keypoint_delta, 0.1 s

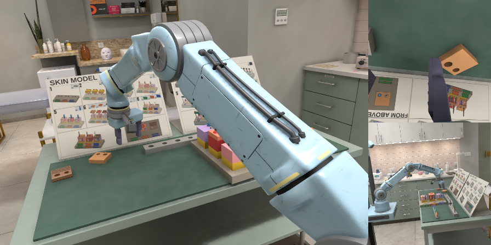R -224 320 752, -12 99 12, -68 0 -73, 65. Camera 409, -2 34 94, 100 7 0

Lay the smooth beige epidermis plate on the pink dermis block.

R457518503460498508507498477
